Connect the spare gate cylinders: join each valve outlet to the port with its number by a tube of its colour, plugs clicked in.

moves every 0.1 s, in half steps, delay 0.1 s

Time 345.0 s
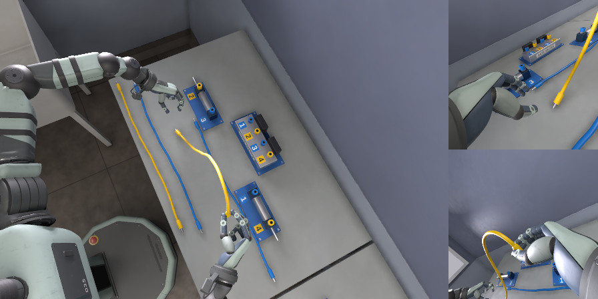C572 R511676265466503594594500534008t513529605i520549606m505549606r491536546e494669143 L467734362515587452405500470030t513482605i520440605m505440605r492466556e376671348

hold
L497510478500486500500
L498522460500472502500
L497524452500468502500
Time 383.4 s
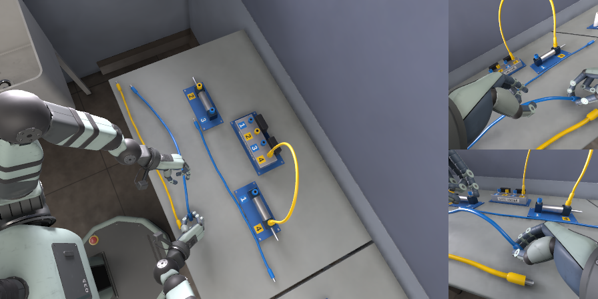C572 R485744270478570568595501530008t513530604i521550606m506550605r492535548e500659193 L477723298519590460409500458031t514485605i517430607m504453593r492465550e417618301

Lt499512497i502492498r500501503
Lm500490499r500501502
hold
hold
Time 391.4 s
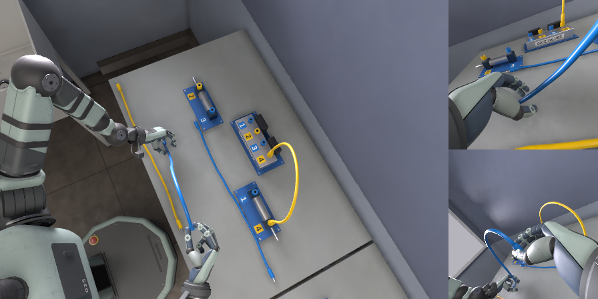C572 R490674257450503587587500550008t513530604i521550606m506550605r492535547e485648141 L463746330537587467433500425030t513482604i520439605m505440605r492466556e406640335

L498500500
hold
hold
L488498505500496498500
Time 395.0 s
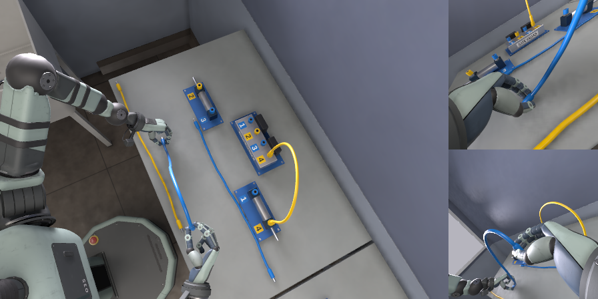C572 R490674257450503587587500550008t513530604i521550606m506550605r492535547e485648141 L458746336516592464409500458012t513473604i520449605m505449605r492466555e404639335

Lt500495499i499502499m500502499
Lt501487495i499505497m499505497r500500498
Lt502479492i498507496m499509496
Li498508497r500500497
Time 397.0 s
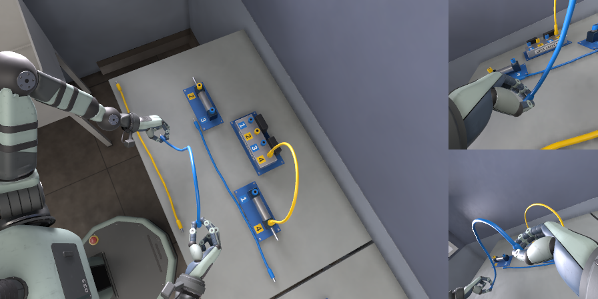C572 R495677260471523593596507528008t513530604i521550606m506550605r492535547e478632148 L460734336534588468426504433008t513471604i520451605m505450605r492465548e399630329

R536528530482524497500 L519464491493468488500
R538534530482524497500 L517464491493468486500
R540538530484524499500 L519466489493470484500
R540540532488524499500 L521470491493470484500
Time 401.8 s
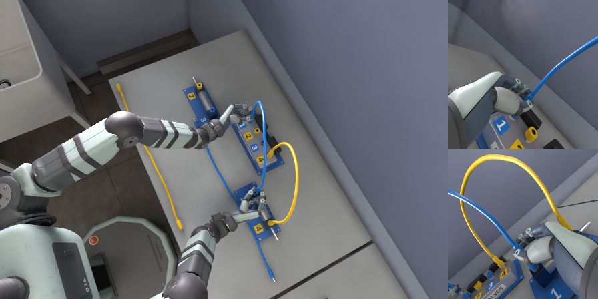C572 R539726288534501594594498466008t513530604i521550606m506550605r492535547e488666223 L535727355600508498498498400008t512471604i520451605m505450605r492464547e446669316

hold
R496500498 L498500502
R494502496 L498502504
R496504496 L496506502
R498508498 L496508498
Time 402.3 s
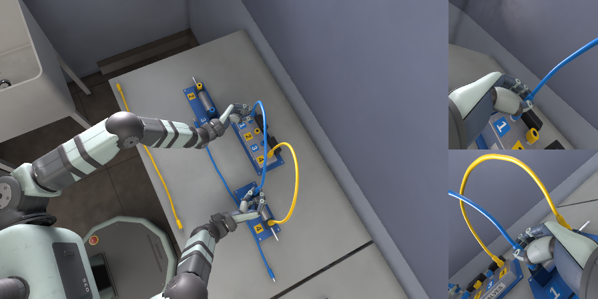C572 R539726288534501594594498466008t513530604i521550606m506550605r492535547e488666222 L535728356600508498498498400008t512471604i520451605m505450605r492464547e446669316

R498512498 L498512498
R498512498 L498512498e509518490
R498508498 L498510496e506514492
hold
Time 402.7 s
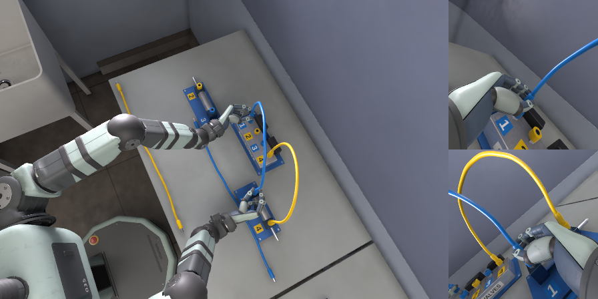C572 R539728288534500594594498466008t513530604i521550606m506550605r492535547e488668223 L535729356600507498498499400008t513471604i520451605m505450605r492464547e447671315

hold
hold
L498508498
hold
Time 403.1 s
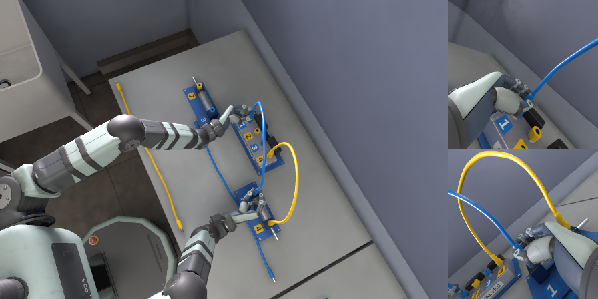C572 R539728288534500594594498466008t514530604i521550606m506550605r492535547e488668223 L535729356600507498498499400008t513471604i520451605m505450605r492464547e447672315

hold
hold
hold
hold
L498496498t499483493i498510496
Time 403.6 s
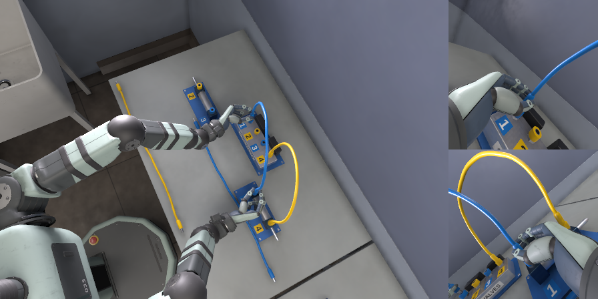C572 R539728288534500594594498466008t514530604i521550606m506550605r492535547e488668223 L535729356600507498498499400008t513471604i520451605m505450605r492464547e447672315

L498488498
L498488498
L500490498
hold
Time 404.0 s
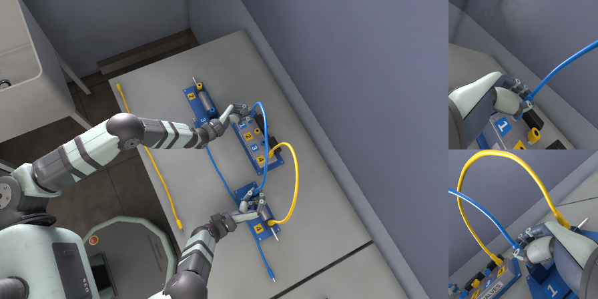C572 R539728288534500594594498466008t514530604i521550606m506550605r492535547e488668223 L535728356600508498498498400008t511471604i519451605m505450605r492464547e447670315

hold
hold
L502498498
L504498498
L502502498
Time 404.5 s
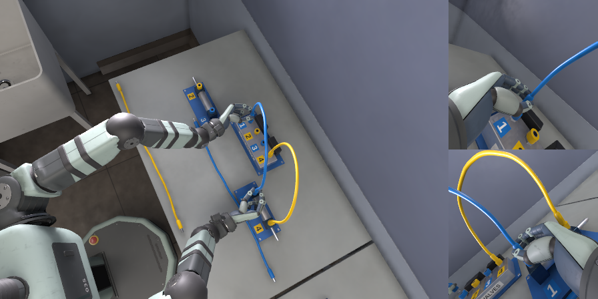C572 R539728288534500594594498466008t514530604i521550606m506550605r492535547e488668223 L535728356600508498498499400008t511471604i519451605m505450605r492464547e447669315

L500506498t502483494
L500510498
L498512498
hold
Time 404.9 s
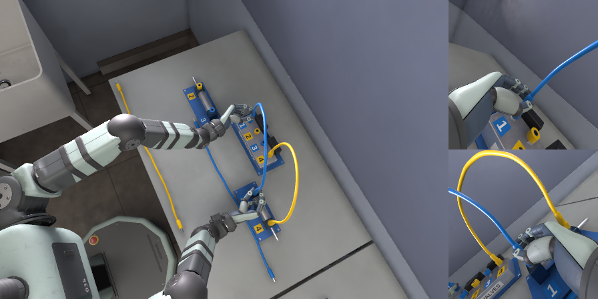C572 R539728288534500594594498466008t514530604i521550606m506550605r492535547e488668223 L536729356600508498498499400008t512472604i519451605m505450605r492464547e447671315

L498508498
hold
hold
hold
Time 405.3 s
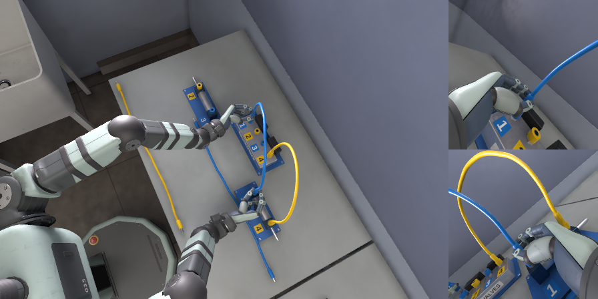C572 R539728288534500594594498466008t514530604i521550606m506550605r492535547e488668223 L536729357600507498498499400008t512472604i519451605m505450605r492464547e447672315

L498496498
L498488498
L498488498
hold
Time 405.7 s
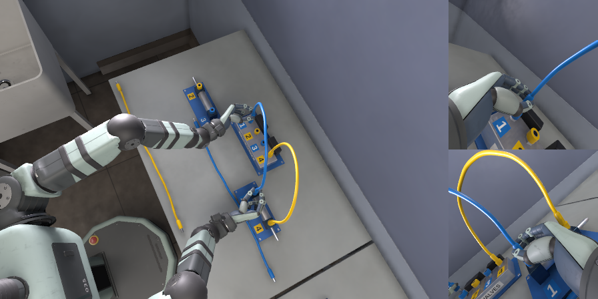C572 R539728288534500594594498466008t514530604i521550606m506550605r492535547e488668223 L536728357600508498498498400008t512472604i519451605m505450605r492464547e447671315

hold
hold
hold
L492498494
L487498489
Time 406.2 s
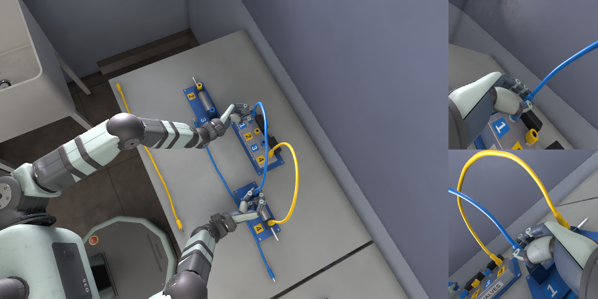C572 R539728288534500594594498466008t514530604i521550606m506550605r492535547e488668223 L536728356600508498498498400008t512472604i519451605m505450605r492464547e447670315

L490500491
L496504496
L498510498
L498512498
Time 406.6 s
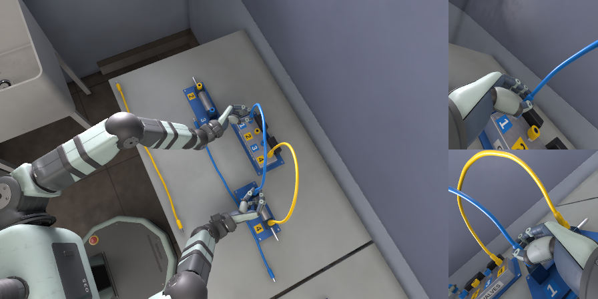C572 R539728288534500594594498466008t514530604i521550606m506550605r492535547e488668223 L534728355600508498498498400008t512472604i519451605m505450605r492464547e446669316

L500508498
hold
hold
hold
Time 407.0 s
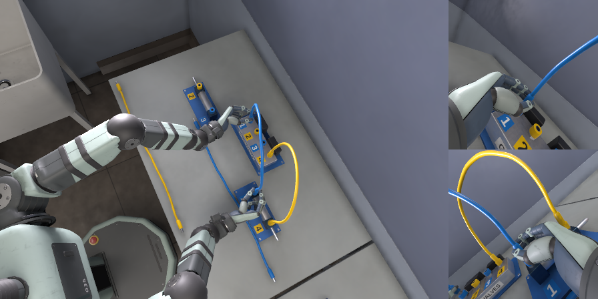C572 R539728288534500594594498466008t514530604i521550606m506550605r492535547e488668223 L534730355600508498498499400008t512472604i519451605m505450605r492464547e447671316

hold
Rt502523490i497488495m499488494r499501499 Lt503479492i499511496m499510495
R498504498i497487495 L502504500t503479491
R498508498 L502508500t503478491i498512495m499511495
R498514500 L500514498t502478491m500511495
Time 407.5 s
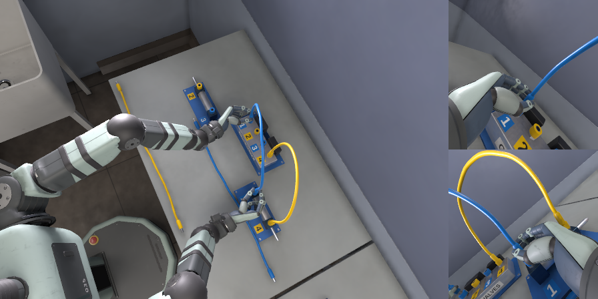C572 R539728288534500594594498466008t514530604i520550606m506550605r491536547e488668223 L534730356600508498498499400008t513471604i520451605m505450605r492464547e447671315

R498518500 L500518498
R498518500 L500520496
R498514500 L500518496
hold
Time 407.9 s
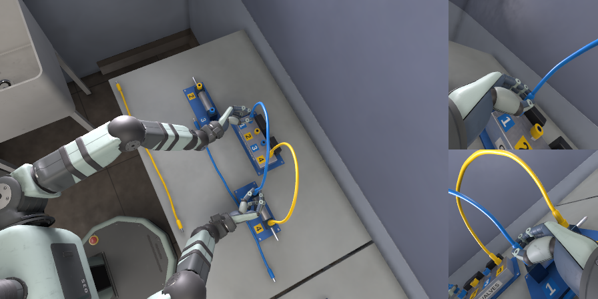C572 R539730288534499594594497466008t515530604i521550606m507550605r491536546e488670224 L535731356600507498498499400008t515471604i520451605m505451605r492464547e447673315

Lt499479491
hold
L498516496
Lt499476489i497515493m499512494
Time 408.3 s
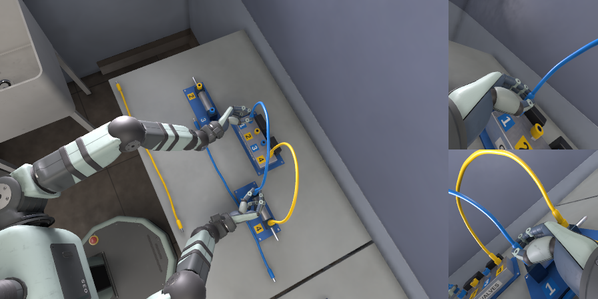C572 R539730288534499594594497466008t515530604i521550606m507550605r491536546e488671224 L535731356600507498498499400008t515471604i520451605m506451605r492464547e447674315

Rt499523490 L500506496t500473488i497516493m499513494
L502500496t500473487m499514493
L502508496i497516493
L500516498
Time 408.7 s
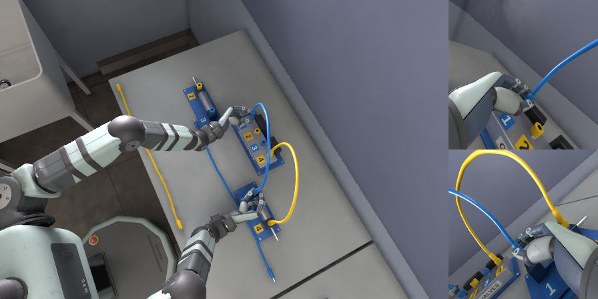C572 R539730288534499594594497466008t515530604i521550606m507550605r491536546e488671224 L535731355600508498498499400007t513471604i520451605m507451605r492464547e447673315

L500516498
L500516498
hold
hold
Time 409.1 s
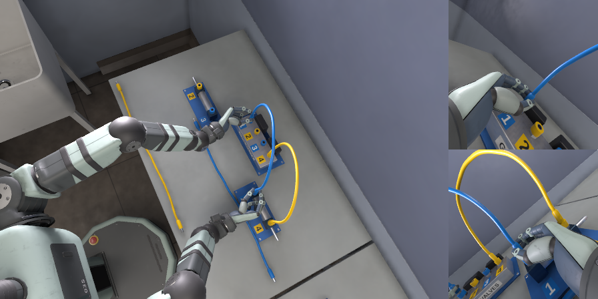C572 R539730288534499594594497466008t515530604i521550606m507550605r491536546e488671224 L535732355600507498498499400007t514471604i520451605m508451605r492464547e447674315

R498504498t499512496i499493498m499494498 L498506498t499485495i498508497m498507497
R498498500t499500500i500499500m500499500 L498498498t499500500i500501500m500501500
R498496500494498502500t500499500i500501500m500501500 L500494498502504508500t500501500i500499500m500499500
R498492500486494501500 L500490498505508512500
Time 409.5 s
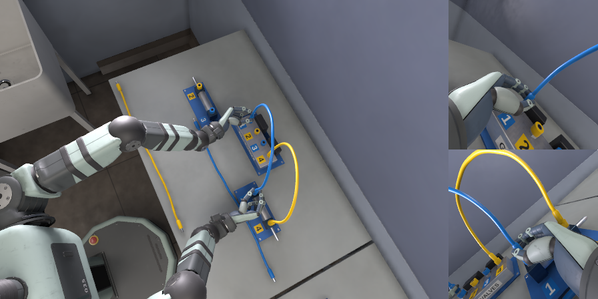C572 R539730288534500594594498466009t515529605i521551606m507550606r491536546e488670224 L535732356600508498498499400009t514472604i520451605m508450605r492464547e447673315

R496486500478492501500t500500499i500501500m500501500 L498484498509514519500t500500499i500499500m500499500
R498480500474490502500i500501500m500501500 L500478500511518523500i500499500m500499500
R500478498472488502500t500496500i500505500m500505500e473446510 L500476500513520525500t500504500i500495500m501495500e507470476
R500480500470488502500t499492500i499507499m499507499r500499504e478450503 L498478500513520525500t499507500i500492500m500493500r500501504
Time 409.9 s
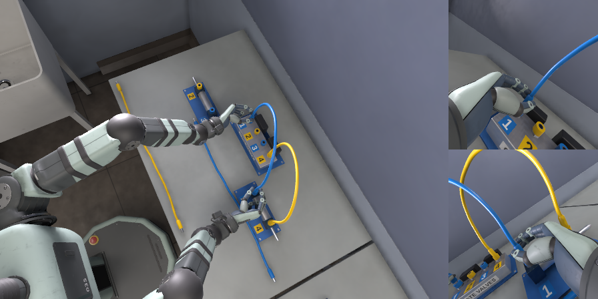C572 R539728288529514595596495471012t515527604i521552606m507552606r491536546e485661225 L535730356597521490489503401012t514474604i520449605m508449605r492464547e447666313

R502482500470488502500t499493500i499505499m499505499e482456497 L500480500512520527500t499506500i500494500m498494500r500502505
R502480500470488502500t499496500r500499504e486458491 L502480500512520527500t499503500m498497500r500502506
R500482500470488502500t499499500r500499505e491464487 L502482498513522525500m497499500r500501505
R500486500470488502500e497470484 L500486498513522525500
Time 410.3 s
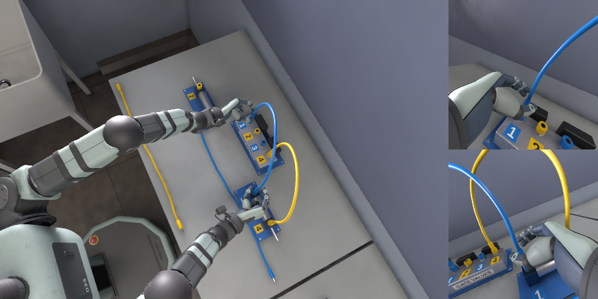C572 R539725288520536591598492481025t514521604i520558605m506558605r491535550e480651225 L536726356589541478473509404025t513480604i520443605m507442605r492466552e448660309

R502492500470488502500r501499504e501478482 L502490500512520527500
R504492500472488502500e505484482 L502492500512520527500r500500501
R502494502472488502500e507486480 L502496500513520525500
R500496502470488502500e507490482 L502496500513520525500
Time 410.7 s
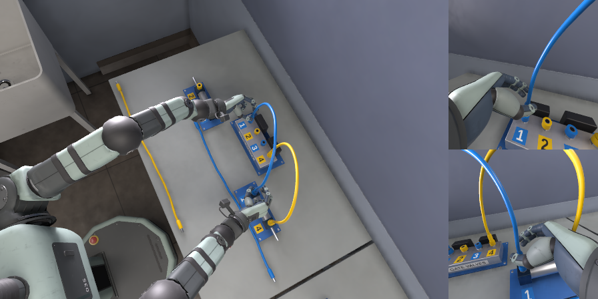C572 R540723288512556582599491492025t513521604i520558605m506558605r492534555e480644221 L536725356575559470456511411025t513480604i520442605m505442605r492466555e448659308

R502496500470488502500e505492486 L502496498513520525500
R502494502472488502500 L502494498513520525500
R502496502470488502500 L502494498513520525500
R500498502470488502500 L502496500513520525500
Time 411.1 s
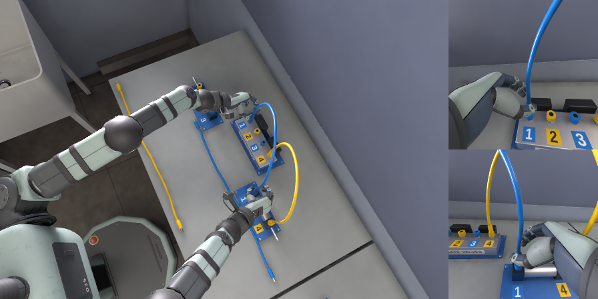C572 R540723288503573569600493502025t513521604i520558605m506558605r492534555e480641218 L536725356558575467441509420025t513480604i520442605m505442605r492466555e448660309

R500496502470488500500e498504506 L502496500513520525500
R502496502472488502500 L502498498513520525500
R502498500474490502500 L502498494511518525500
R500498500476490501500 L500496494509516521500
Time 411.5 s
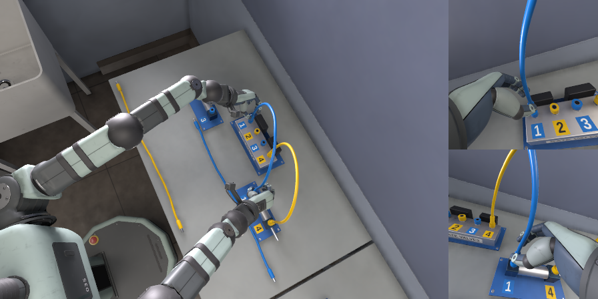C572 R540723289496586551599497512025t513521604i520558605m506558605r492534555e478641220 L537725356537587467429504430025t513480604i520442605m505442605r492466555e447667314

R498498500486494501500 L496494498505508510500
L492494500504502502500
R498498498500500500500
hold
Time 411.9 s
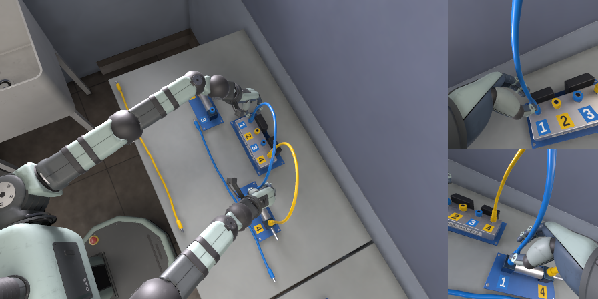C572 R540723289493591540599500517025t513521604i520558605m506558605r492534555e477641222 L537725357526591469424500435025t513480604i520442605m505442605r492466555e444676320

Rt500501500i500499500m499499500 Lt500499500i500502500m500502500
R496498498t500504500i500496500m499496500 L495498490t500496500i500505500m500505500
R496498496500498500500 L493498486i500505500
Rt499504500i500496500m500496500 Lt500496500i500506500m500505500
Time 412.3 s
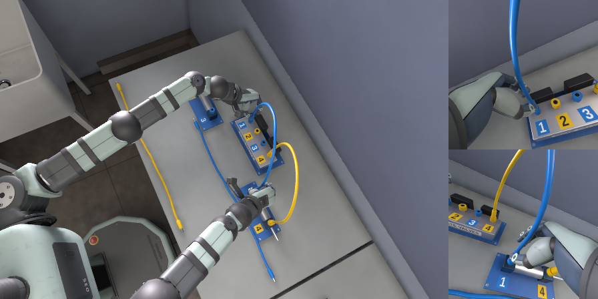C572 R540723289493591540599500517023t513522604i520557605m505557605r492534555e476641222 L537725356526591469424500435022t513479604i520444605m505444605r492466555e444675319

Rt499503500i500496500m500496500 Lt500497500i500506500m500505500
Rt500503500i500496500m500496500 Lt500497500i500506500m500505500
Rt500503500i500496500m500496500 Lt500497500i500506500m500505500
Rt500504500i500496500m500496500 Lt500497500i500506500m500505500
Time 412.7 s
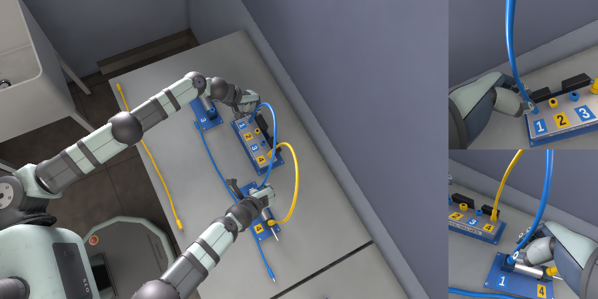C572 R540723288493591540598500518013t513526604i520552605m505552605r492534555e477641222 L537725355526591469424500436011t513474604i520451606m505450605r492466555e445673318

Rt500504500i500496500m500496500 Lt499496501i500506500m500505500
Rt500504500i500495500m500496500 Lt499496500m500505500
Rt500504500i500495500m500496500 Lt500495500i499506498m500506499
Rt500505500i500495500m500495500 Lt500497500m500507499
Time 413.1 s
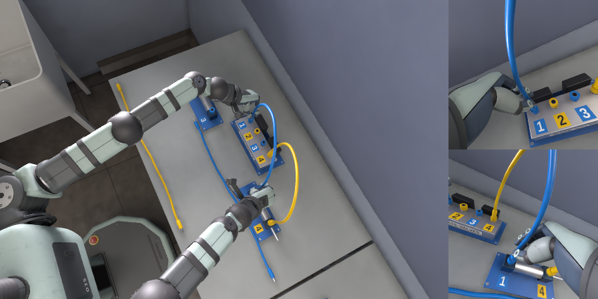C572 R540723288493591540598500518005t513529604i520547605m505548605r492534555e477641222 L536725355526591469424500435004t513472605i521457606m505454606r492466555e445673318

Rt500506500i500495500m500494500
Rt500504499i500495499m500494499 Lt501486496i497507498m499508496r500500499
Ri499495499m500497499 Lt502475490i495512495m498513492r500500498
Rt501517494i497493497m499491495r500500499 Lt504467484i494515492m498516489r500500497
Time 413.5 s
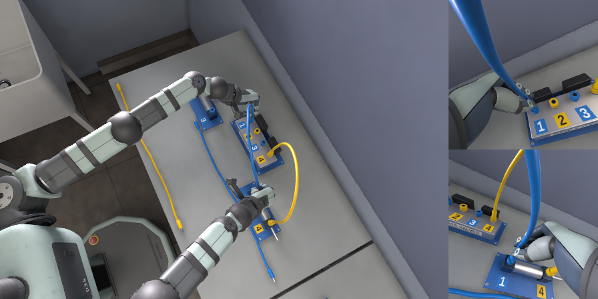C572 R540722288493591540598500517003t513529606i521543606m505546607r492534555e477641222 L536724356526591469424500435002t513472606i521459605m506456607r492466555e445673318

Rt502527489i496489495m499487492r500500497 Lt503473488i495512494m498514491
R498504496t504534484i495487493m498484490 L496502496t502479492i496508496m499512493r500500498e498510504
R498506494i496488494m500486492 L496506500t502485495i497505497m499510495r500500498e495520510
R498512492t503532485m501491495r500500498 L494512502t502490497i498503499m501507497r500499498e493526512
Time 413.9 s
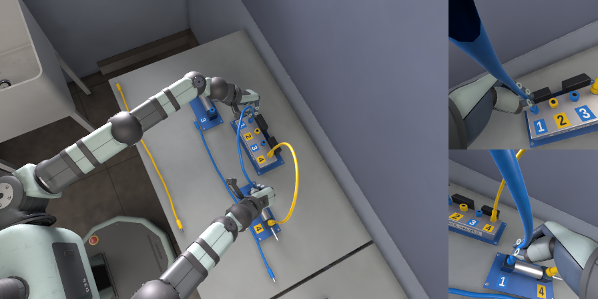C572 R540723288493591540598500518000t513530605i521540605m503539603r492534553e477641222 L537724355526591469424500436000t512470605i521462604m504455606r492466552e445673318

R500516492r500500498 L492520502r500499499e496524508
R500522492i496485493r500500498 L494526500r500499501e498520504
R500530492r500500498 L496532496e498520500
R498534494r500500498 L496538496r500500501e500520500
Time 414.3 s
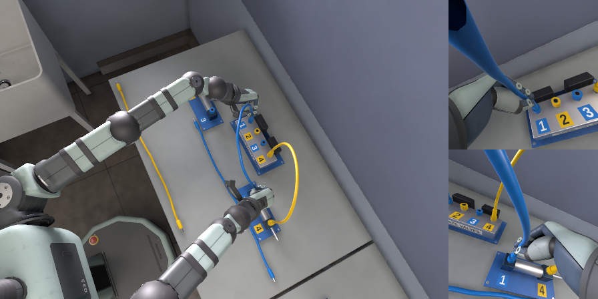C572 R539723288494591541598499518000t513534604i519543606m504533600r492534551e477641222 L536725357527591469424501435000t513471605i521462604m506456607r492465551e444676320

R498538496r500500498 L498544496e502518498
R500538498t501521490i495488495m500500501r500501498 L498546498e502514496
R500536498t500515494i496490496m500503502 Le500514496
Rt500510496i498492497m501505503r499501500
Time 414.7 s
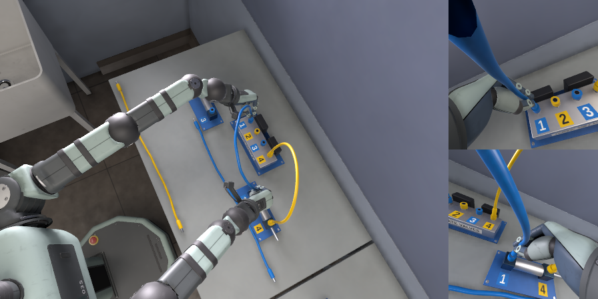C572 R539725287495591542598498518000t514537604i520543606m504532600r492534548e478643222 L536726356529591470424503436000t513471605i520462604m506454607r492465552e444677320

Rt501505499i500493498m501507504r500500502
R502536496i499494498r500500503
Rt499506498
Rr500500502
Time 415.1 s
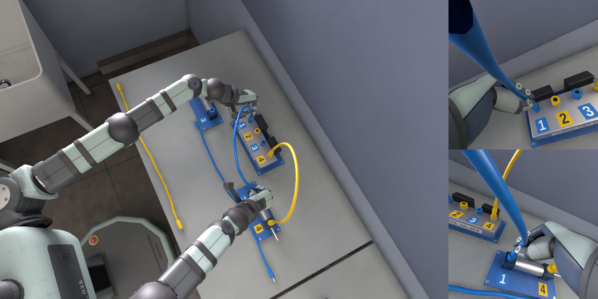C572 R539725287495591542598497518000t514535604i521544606m505535602r492535550e478643222 L535726356529591470424503436000t513471605i520462604m506454607r492465552e444677320

R500524498t499505498i498496498m500505502 L500530496t500491498i499501500m499506497r500500501
R500506498t499498499i499504500m501512503r500499503 L498508492t500498499i501493501m499499498r500501502
R500500498t499489500i500511500m501519503r500499504 L498498492t500506499i501484502m500491498r500501503
R500502498t500487500i500516500m501522504 L498500494t500509500i500483501m500488499r500501503
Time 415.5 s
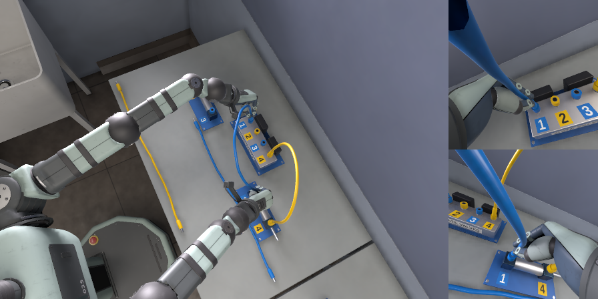C572 R539724287494591541598499518000t513533604i521543606m505537601r492535552e477642222 L535726356527591469424501436001t513471605i520461605m506453607r492466553e445674319

Rt499487500i500518499m501523504 Lt500510500i500482499m500488499
Rt500493500i499516498m500524505 Lt500506500i499490499m499493500
Ri498511498m500525506 Lt500502500i499496500m499498500
Ri499501500m500512503
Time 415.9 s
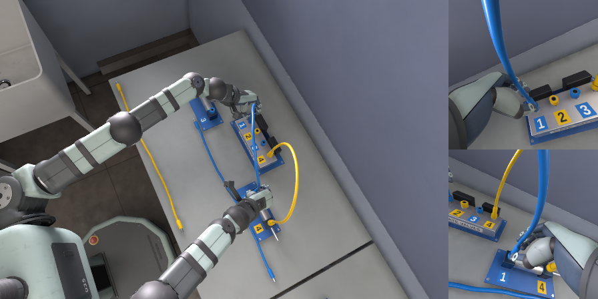C572 R539724287493591540598500517024t512520604i520560605m505555603r492534555e477641221 L535726356526591469424500436026t513480605i521442605m506441605r492467556e446672317

R498494498i500496501m500498500 L494494496m500501500
R494484496t500501500m500492500 L492486496
R498484496 L494486494
R504494500 L496496494
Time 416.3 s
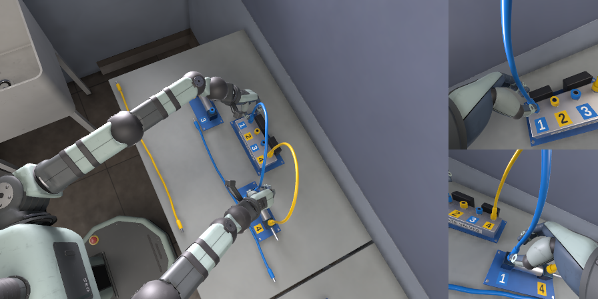C572 R539724287493591540598500518029t513519604i520560605m505563605r492534555e476640221 L536725356526591469424500436026t513480605i520441606m505441605r492467556e446671317

R506502502 L498502496
R504502502
hold
hold
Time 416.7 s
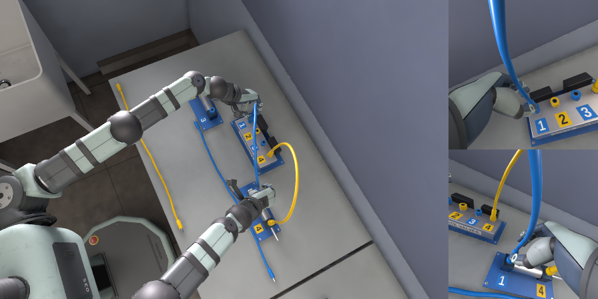C572 R540723288493591540598500518026t513520604i520559605m505559606r492534555e477641221 L536725356526591469424500435026t513480605i520441606m505441605r492467556e445672318

hold
hold
hold
hold
